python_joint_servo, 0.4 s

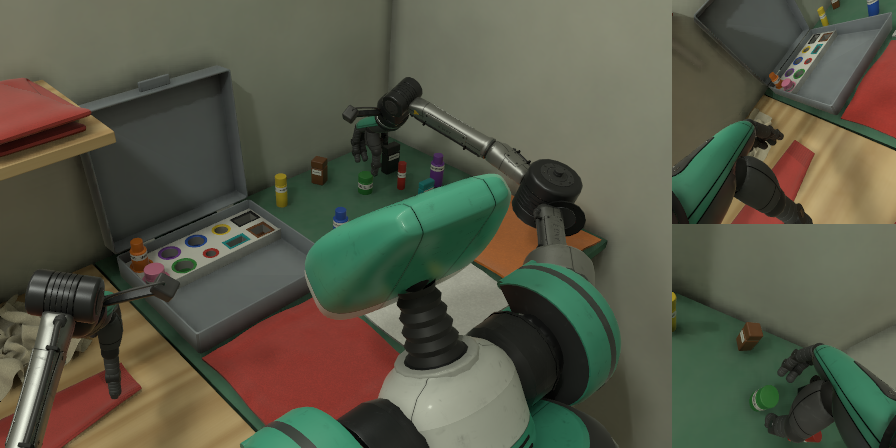R joints 130 56 -87 68 -106 72 -150, 745 -420 73, 1 0 -100, 96 -28 1, 50, tips 15 14 124, 24 79 125, 6 79 125, -10 41 66, -21 39 60. L joints 109 85 -45 125 100 -85 19, 491 273 131, -1 0 -100, -92 40 1, 96, tips 15 12 123, 21 -106 124, 4 -106 125, -13 -107 122, -28 -104 102. Torso joints 29. Base. Camera -194 457 789, 63 -53 -56, -64 -77 0
right.servo_j([2.271, 0.979, -1.521, 1.194, -1.854, 1.252, -2.622])
right.gripper.move(0.050)
right.move_thumb(0.015, 0.014, 0.124)
right.move_index(0.024, 0.079, 0.125)
right.move_middle(0.006, 0.079, 0.125)
right.move_ring(-0.010, 0.041, 0.066)
right.move_little(-0.021, 0.039, 0.060)
left.servo_j([1.902, 1.488, -0.781, 2.189, 1.739, -1.485, 0.338])
left.gripper.move(0.096)
left.move_thumb(0.015, 0.012, 0.123)
left.move_index(0.021, -0.106, 0.124)
left.move_middle(0.004, -0.106, 0.125)
left.move_ring(-0.013, -0.107, 0.122)
left.move_little(-0.028, -0.104, 0.102)
torso.move(0.029)
base.move(0.000, 0.000, 0.000)

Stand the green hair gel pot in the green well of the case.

right.servo_j([2.241, 0.982, -1.526, 1.201, -1.862, 1.220, -2.609])
right.move_little(-0.021, 0.039, 0.059)
